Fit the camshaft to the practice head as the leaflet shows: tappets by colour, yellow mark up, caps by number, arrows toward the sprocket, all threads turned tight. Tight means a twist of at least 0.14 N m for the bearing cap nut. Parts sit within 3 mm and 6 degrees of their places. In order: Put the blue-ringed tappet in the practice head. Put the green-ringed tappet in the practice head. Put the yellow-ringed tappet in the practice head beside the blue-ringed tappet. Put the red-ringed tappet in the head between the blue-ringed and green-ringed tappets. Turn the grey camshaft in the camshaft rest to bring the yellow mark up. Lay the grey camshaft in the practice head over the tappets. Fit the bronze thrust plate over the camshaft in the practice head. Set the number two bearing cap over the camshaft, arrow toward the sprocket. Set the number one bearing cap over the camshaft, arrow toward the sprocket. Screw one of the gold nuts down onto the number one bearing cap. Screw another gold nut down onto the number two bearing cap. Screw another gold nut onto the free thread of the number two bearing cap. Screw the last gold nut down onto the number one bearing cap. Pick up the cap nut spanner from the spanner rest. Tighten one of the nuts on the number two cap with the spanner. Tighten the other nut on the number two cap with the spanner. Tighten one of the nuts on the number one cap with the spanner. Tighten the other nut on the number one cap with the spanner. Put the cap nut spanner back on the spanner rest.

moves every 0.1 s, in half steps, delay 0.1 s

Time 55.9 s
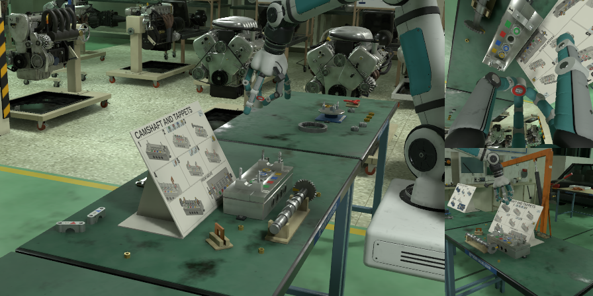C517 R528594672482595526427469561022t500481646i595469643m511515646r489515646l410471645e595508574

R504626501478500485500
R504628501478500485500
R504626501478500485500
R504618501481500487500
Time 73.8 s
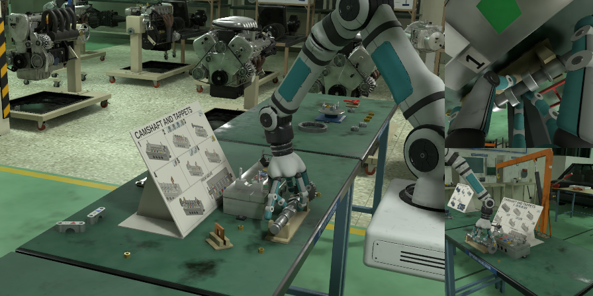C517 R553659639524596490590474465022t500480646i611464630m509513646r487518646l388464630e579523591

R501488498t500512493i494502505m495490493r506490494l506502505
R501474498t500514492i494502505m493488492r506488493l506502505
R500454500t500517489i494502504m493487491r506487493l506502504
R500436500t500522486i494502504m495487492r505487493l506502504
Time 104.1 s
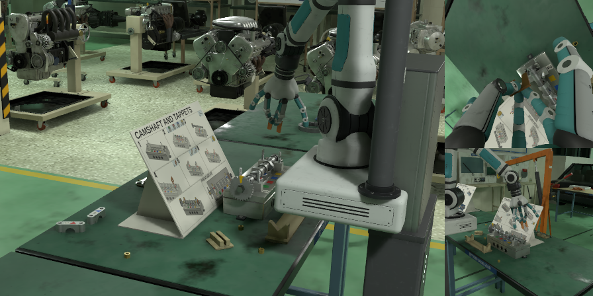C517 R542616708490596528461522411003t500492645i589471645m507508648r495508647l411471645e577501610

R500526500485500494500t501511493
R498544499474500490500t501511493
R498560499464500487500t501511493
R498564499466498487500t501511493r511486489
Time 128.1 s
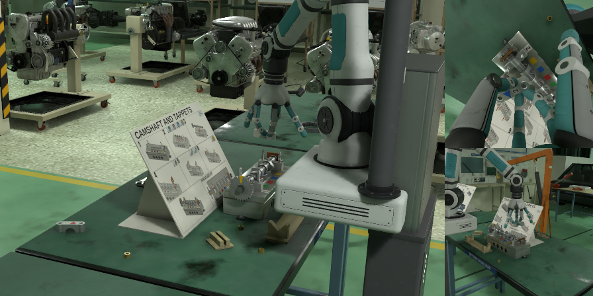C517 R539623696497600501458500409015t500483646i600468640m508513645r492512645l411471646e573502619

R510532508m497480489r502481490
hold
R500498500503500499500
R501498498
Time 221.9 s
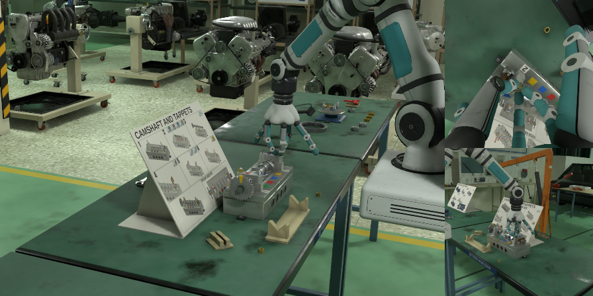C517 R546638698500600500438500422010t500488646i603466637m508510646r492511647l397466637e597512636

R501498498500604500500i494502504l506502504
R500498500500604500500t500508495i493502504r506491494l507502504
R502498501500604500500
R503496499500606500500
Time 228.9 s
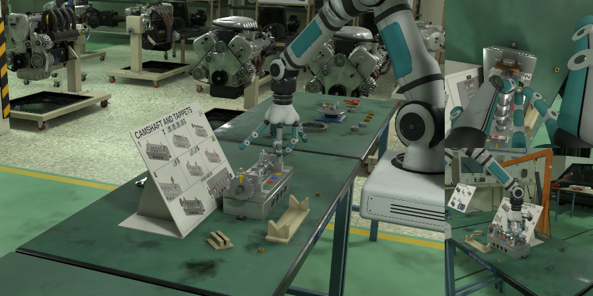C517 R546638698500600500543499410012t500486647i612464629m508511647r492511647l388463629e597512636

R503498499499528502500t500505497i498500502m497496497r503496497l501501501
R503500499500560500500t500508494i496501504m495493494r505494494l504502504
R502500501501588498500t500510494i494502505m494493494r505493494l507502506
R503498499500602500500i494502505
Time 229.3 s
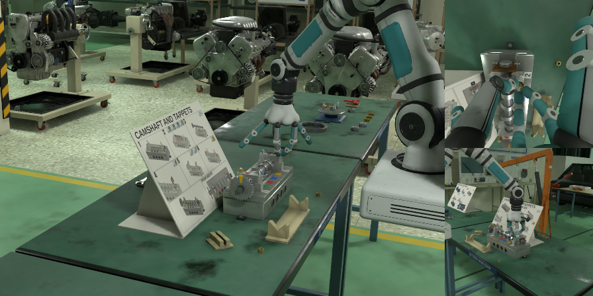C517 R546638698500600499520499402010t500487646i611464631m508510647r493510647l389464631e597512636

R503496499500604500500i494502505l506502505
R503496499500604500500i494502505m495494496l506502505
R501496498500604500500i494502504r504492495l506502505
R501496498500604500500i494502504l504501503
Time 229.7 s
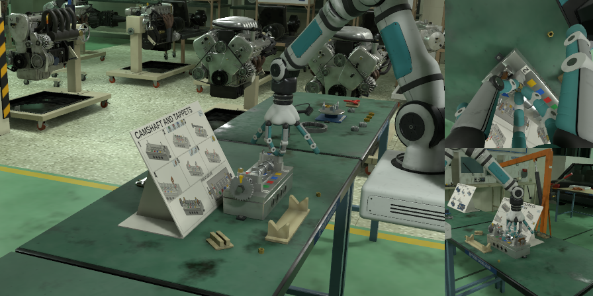C517 R546638698500600500447500415009t500487646i604466637m507510646r493510646l396466637e597512636

R502496501500604500500i493502504
R502496501500606500500i493502504
R503496499500606500500i493502504
R503496499500604500500
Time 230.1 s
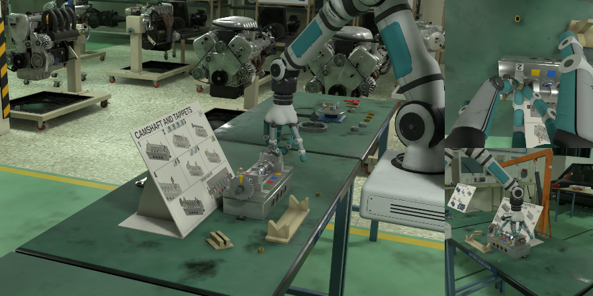C517 R546638698500600500403500477010t500487646i596469642m507510646r493510646l400467640e597512636

R503496499500604500500i496502502
R503496499500604500500
R503496499500604500500
R503496499500604500500
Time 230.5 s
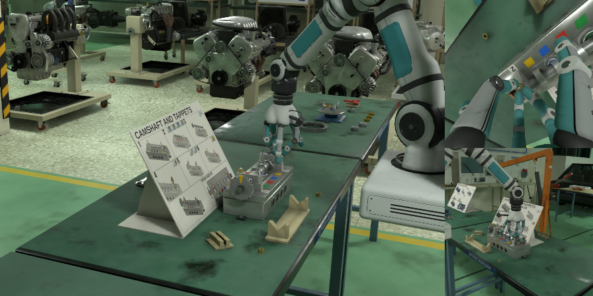C517 R546638698500600500414500551010t500487646i591471645m507510646r493510646l400467640e597512636

R501496498500606500500
R501496498499606502500
R502496501499604502500
R502496501500604500500
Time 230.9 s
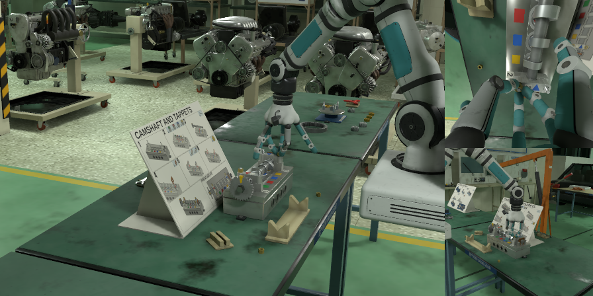C517 R546638698500600500475500597010t500487646i590471645m507510646r493510646l400467640e597512636

R503496499500604500500
R503496499500604500500
R503496499500604500500
R503496499500604500500
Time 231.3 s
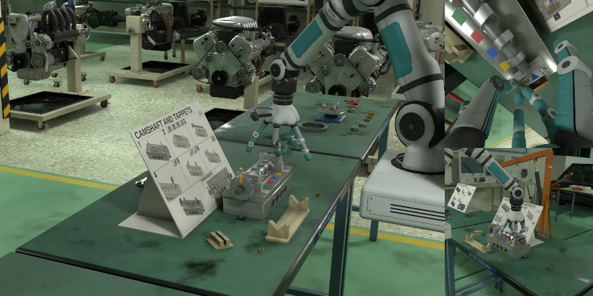C517 R546638698500600500550500587010t500487646i590471645m508510646r493510646l400467640e597512636

R503496499500606500500i499500500m493494495r504492496
R503496499500606500500
R502496501500604500500
R503496499500604500500
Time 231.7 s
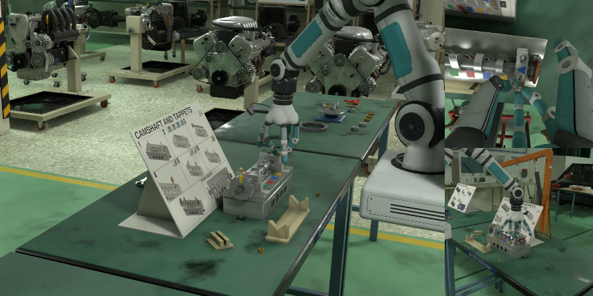C517 R546638698500600500596500527009t500487646i589471645m507510646r493510646l400467640e597512636

R503496499500604500500
R501496498500604500500
R501498498500578500500
R503498499500536500500
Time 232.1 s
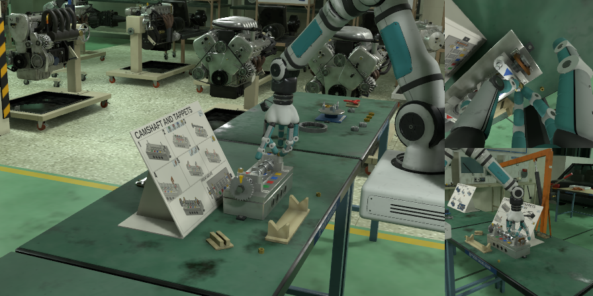C517 R546638698500600500588500452009t500487646i589471645m507510646r492510647l400467640e597512636

Rm495493495
hold
Rm496493496
Rt500504498m498497498r502496498
R501498498500498500500t500499500m500501500r500501500
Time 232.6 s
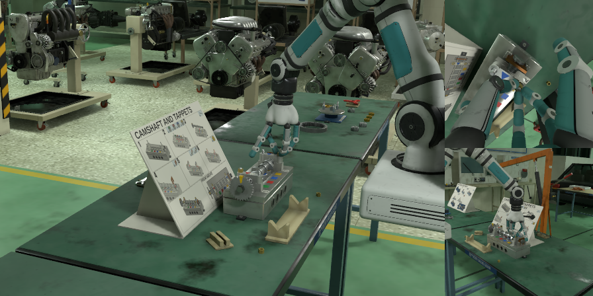C517 R547638698500600500579500439009t500487646i589471645m507510646r492510647l400467640e597512636

R501498498500488500500
R502498501500472500500m500501500r499501500
R502498501500448500500t500500499
R503498499500420500500t500498500i502499499m501501500r499502500l499500499
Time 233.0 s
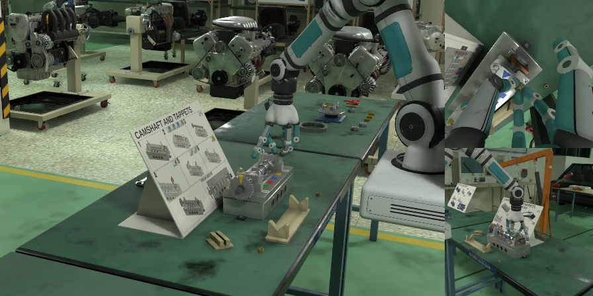C517 R546638698500600500587500451013t500485646i589471645m507512647r491511647l400467640e597512636

R501498498500402500500t500497500m502502500r499502500
R501498498500396500500t500498500m502502499
R502498501500396500500t500501500
R502498501499396502500t500501500i509497495m501501500r499501500l495498497
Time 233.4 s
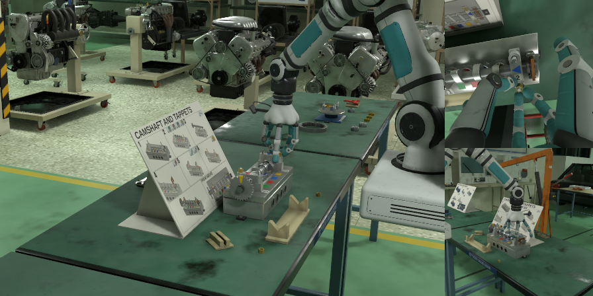C517 R546638698501600500598500520017t500483646i591471644m509514646r490513647l403468642e597512636

R503498499499396502500t500500501i513496493l489496492
R503498499500396500500i513496492m501500501l491497493
R503498499502396501500t500499500i512496491l494498495
R500498500500396500500i510497492l493498494
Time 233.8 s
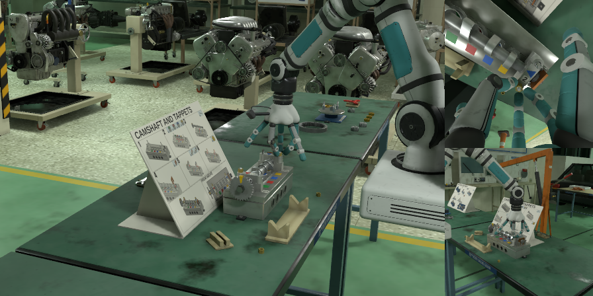C517 R547638698500600500556500583018t500483647i603467637m510514646r490514647l394465635e597512636

R503498499500398500500l494498494
R503500499500398500500i504499496
R503498499499396502500i502499498
R500498500500396500500l496499496
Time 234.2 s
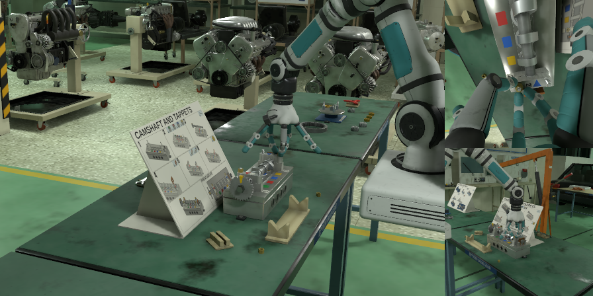C517 R547638698500600500483500599019t500483646i611464630m510514647r490514647l391464632e597512636

R502498501500396500500l496499496
R503500499500396500500
R503498499500396500500
R501498498500396500500
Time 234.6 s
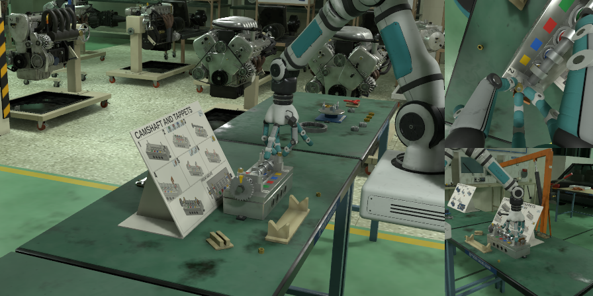C517 R547638698500600500419500558019t500483646i613463629m510514647r490514647l391464632e597512636

R500498500500398500500
R502498501500398500500
R503498499500396500500
R503498499500396500500
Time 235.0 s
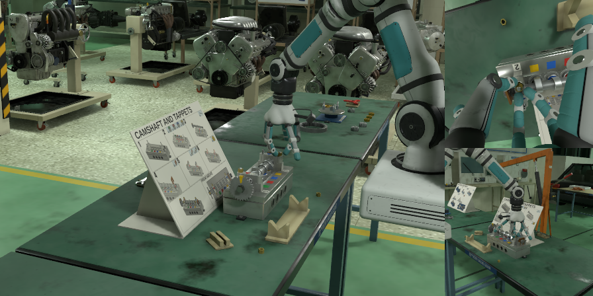C517 R546638698500600500401500486019t500483646i613463629m510514647r490514647l391464633e597512636

R503498499499396502500
R503498499499420502500
R503498499502460501500
hold
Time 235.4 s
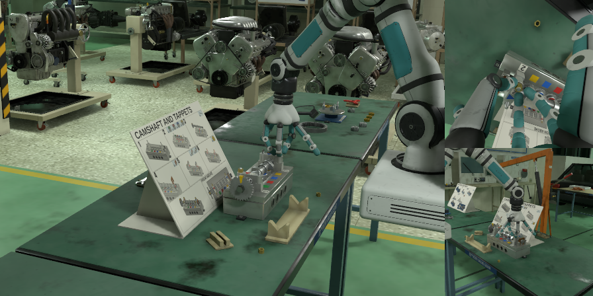C517 R547638698500600499429499429019t500483646i613463629m510514647r490514647l391464633e597512636

hold
R500500500500502500500t500501500m499498500r502498500
Rt500505500m497496500r504495500
R503498499500502500500m497496500
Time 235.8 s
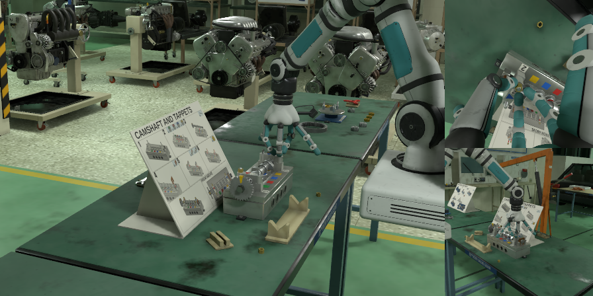C517 R546638698500600500430500428017t500483646i613463629m510514647r490513647l391464633e597512636

R503498499500506500500t500505500m497495500r504495499
R503498499500514500500t500501499m499498499r502498498
R503498499500528500500t500504497i498501502m497496497r504495496l497499498
R503500499500558500500t500508495i494502505m495494495r506493495l501500500
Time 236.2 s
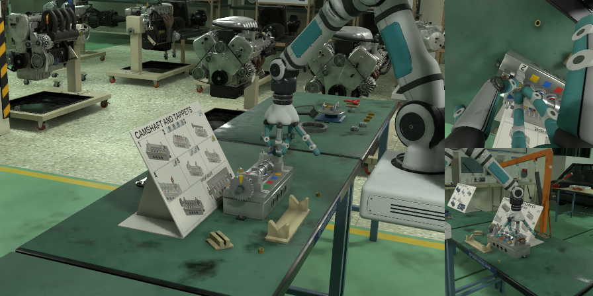C517 R546638698500600500425500434011t500486647i613463629m508511648r492510648l391464633e597512636

R503498499500588500500t500510494m494493494r506492494l504501504
R503498499500602500500t500509495i494502505m495493495l506502505
R503498499500604500500i494502505l506502505
R503498499500604500500i494502505r505492495l506502505
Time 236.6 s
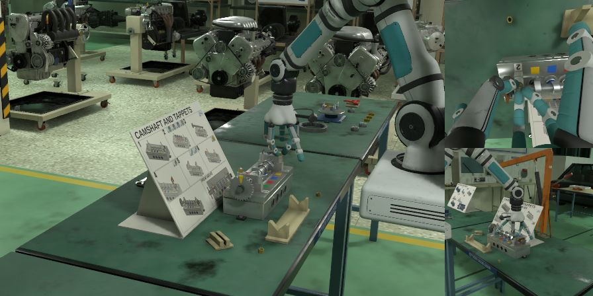C517 R546638698500600500400500492009t500487646i606465634m508511646r493510647l395466636e597512636

R503496499500606500500i494502504l506502504
R503496499499606502500i494502504l506502504
R503496499499604502500i494502504l503501502
R501498498500604500500i493502504l504501502
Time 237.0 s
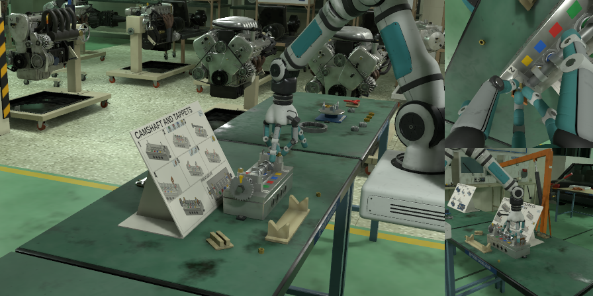C517 R546638698500600500423500564009t500487646i599468640m508511646r493510647l402468641e597512636

R501498498500604500500i493502504
R501496498500604500500
R501496498500604500500i496502502l504502502
R501498498500604500500
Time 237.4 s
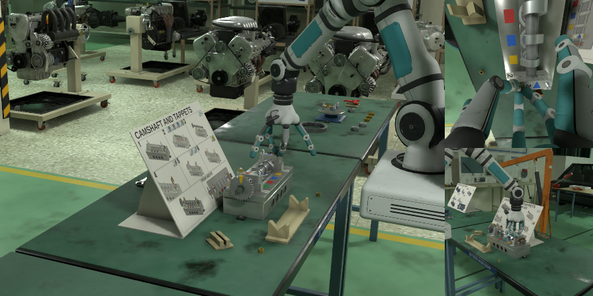C517 R547638698500600500490500599009t500487646i592470644m508511646r493510647l405469643e597512636

R501498498500606500500i497501501l504502502
R501496498500606500500
R500496500500604500500
R500498500499604502500
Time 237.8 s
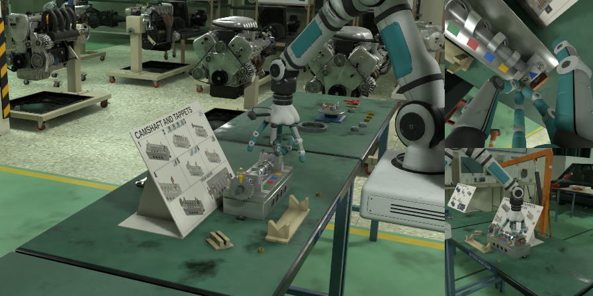C517 R546638698500600500563500578009t500487646i589471645m509510646r494511647l409471644e597512636

R503498499500604500500m493495496r503490495l502500501
R503498497500606500500
R503498497500606500500m493497496r501487494
R503500497500604500500
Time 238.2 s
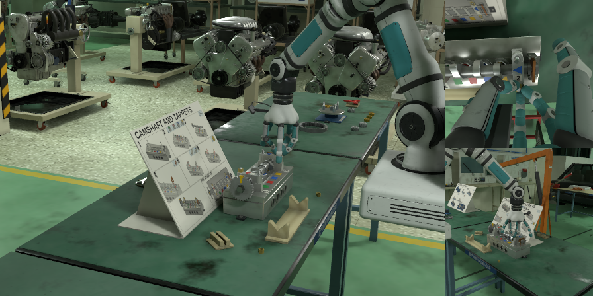C517 R546638698500600500599500511008t500489645i588471645m509508646r496513647l411471645e597512636

R501502496500604500500t500504498i501500500m493500498r500487495
R501504498500600500500t500499500i504499498m499500500r502497498l496499498
R500504500500566500500i507498497r502499499l493498496
R500506500500526500500t500501500i506498497m499499500r502498499
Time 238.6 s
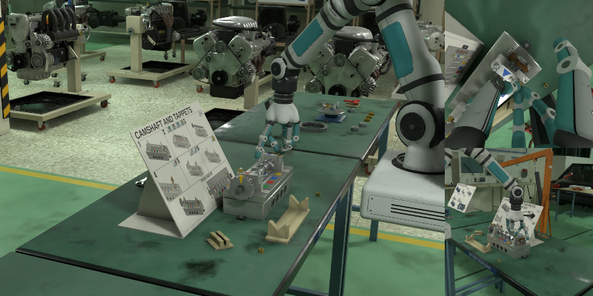C517 R547637698500600500582500442001t500491643i591471644m506507644r495506645l410470645e597512636

Rt500502499i503499498m498499499r503497498l497499498
Rt500503499i499500500m497498499r503496498
R500500500500500500500t500501500m498500500r502498499l501501501
Rt500499500i502499499r502499499l498500499
Ri504499498l497499498
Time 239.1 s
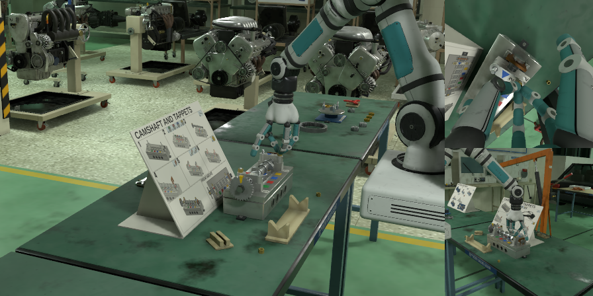C517 R546637698500600500578500438002t500492643i594470643m507507644r494506645l405469642e597512636

Rt500501500r503498498
R502498501500500500500i501500499m497498499r503497498l499499499
Rt500503499i499500501m496498498r504497498l501500501
Rt500503498i497501502m496497497r505496497l503501502
Rt500503498i495501503r505495496l504502503
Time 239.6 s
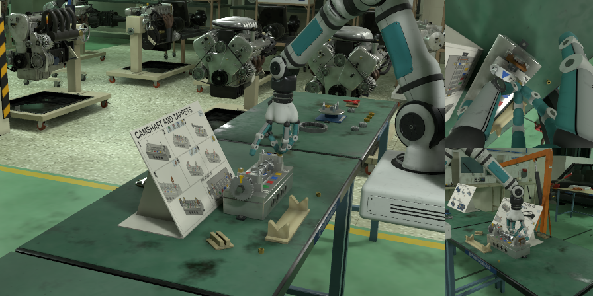C517 R546637698500600500578500437001t500493643i597469641m507507645r494506645l403468641e597512636

Rl505502503
R500502500t500501499i499500500m497498498r504497497l502501501
R500506500500496500500t500495501i509497495m500503500r500503499l492497495
R502508501t500488503i513496492m504508501r495509501l483494488
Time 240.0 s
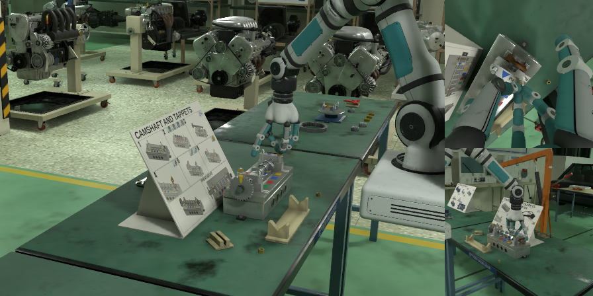C517 R546637698500600500578500438001t500494643i593470643m507507645r494506645l407470643e597512636

Rt500486504i513496491m505510502r494511502l483494488
R503490499t500489503i509497493m506511503r494511503l487496490
R503460497t500495502i508497493m503506502
R525452490509484505500t500499501i506498495m501502501r499502501
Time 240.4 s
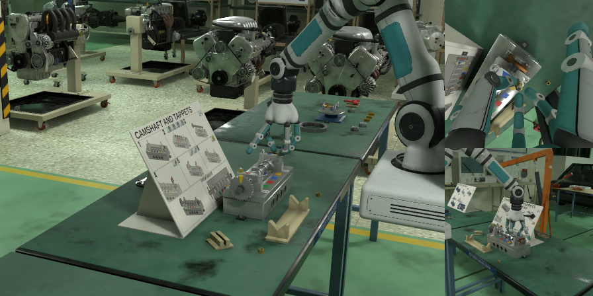C517 R546636698500600499579500439025t500479646i608465633m512517646r488517646l388464630e597512636

R563474481523458513500
R591512472524436511500m500499500r500499500
R603548470515426499500
R597574474500426489500
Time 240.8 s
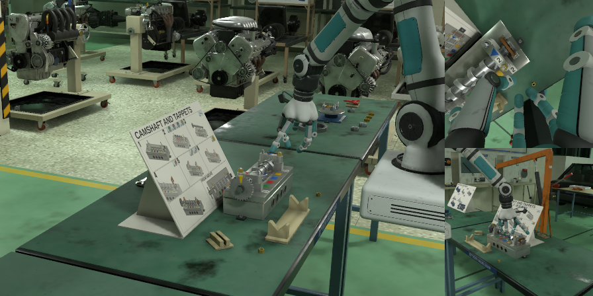C517 R560634694492599511595511470027t500479647i612463630m512517647r487517647l387463629e608505625

R587584479487434482500
R564582483483452483500
R533572491489474490500
R512548496495490496500
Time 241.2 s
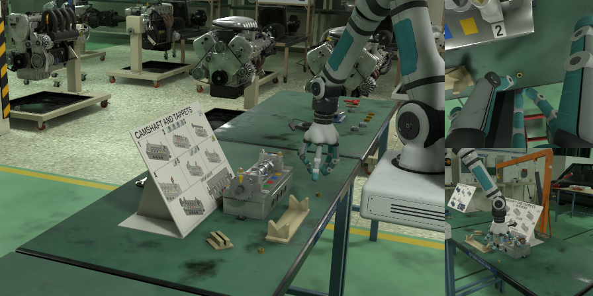C517 R576651689499600501599501511026t500479647i613463629m512517647r487517647l387463629e608507632

R505522498
hold
hold
hold
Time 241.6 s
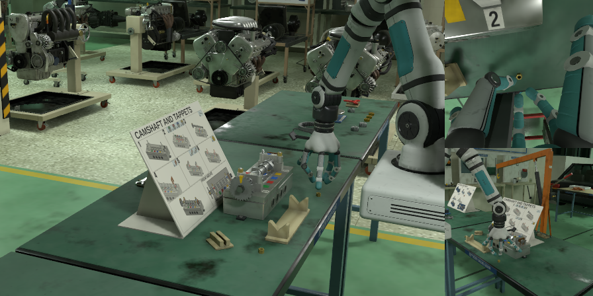C517 R577656689500600500599500513026t500479647i613463629m512517647r487517647l387463629e605510638

R500514500
R499530502
R501538503
R502536501
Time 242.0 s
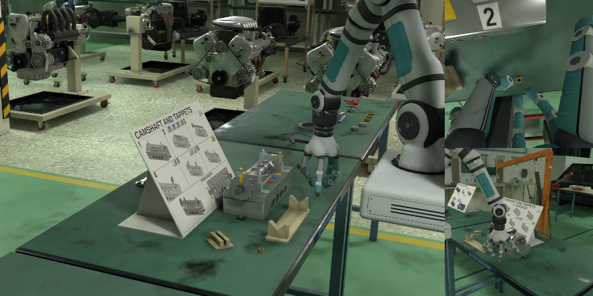C517 R577660689500600500599500513026t500479647i613463629m512517647r487517647l387463629e604512640

R503532499
R501528498
R500516500
hold
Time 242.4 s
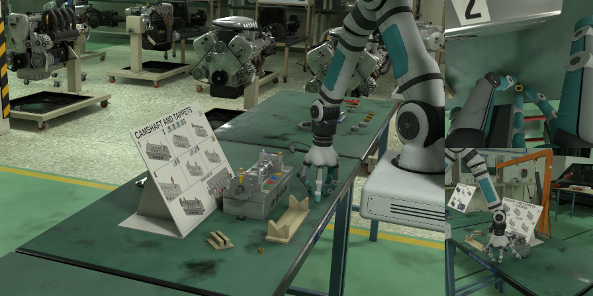C517 R577667689500600500599500513026t500479647i613463629m512517647r487517647l387463629e601515645

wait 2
Rt500504500m498497500r503497500
Rt500506500m497496500r503496500
Rm497496500r504496500
Rt500506500m497495500r503495500
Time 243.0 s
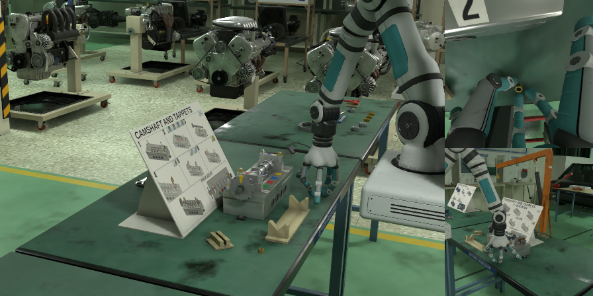C517 R577667689500600500599500513020t500483647i613463629m511515647r489515647l387463629e601516646

Rt500506500m497495500r503495500
Rt500506500m497495500r503495500
Rt500502499m499498499r501498499
Rt500506496i499501501m497496496r503495496l502500501
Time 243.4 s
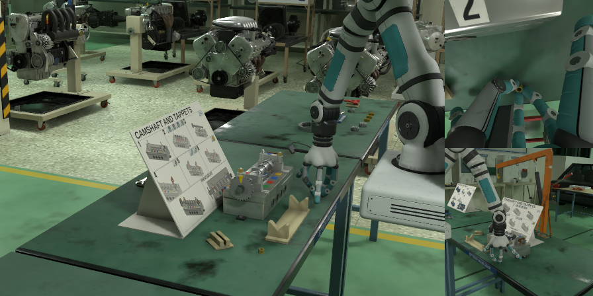C517 R577667689500600500599500513011t500487648i613463629m508511648r492512648l387463629e601515646

Rt500510493i496502504m495493494r505493494l505501504
Rt500511493i494502505m494492494r506492494l506502505
R503484499i494502505l506502505
R503458499500498500500i494502505m495493496l506502505
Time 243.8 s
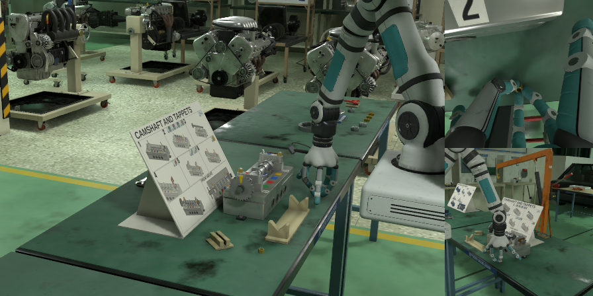C517 R577667689500600500599500513010t500488647i609465632m508511646r492511647l391464632e601516646

R499430502502494501500i494502505l506502505
R495412502502488501500i494502505l506502504
R489404507504472501500i494502504l506502504
R479404516506452502500i497501502m494493495r505491495l506502504
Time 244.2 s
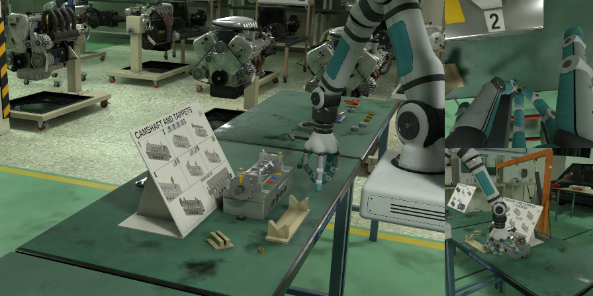C517 R576654690499600501598500517010t500488646i602467638m508511647r492511647l398467638e606509636

R470420523509432503500l507502504
R462444527512418502500i498501501l507502504
R460466528515412501500
R459478530515412499500i497501501l504502502
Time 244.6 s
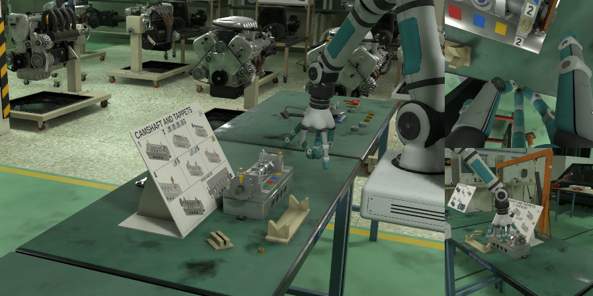C517 R570637694496600507580499560010t500488646i599468641m507511646r492511647l406469643e611505626

R462484528516410497500i497501502
R462484527517410495500i496501502l503501501
R464484523517410494500
R464484523518410492500
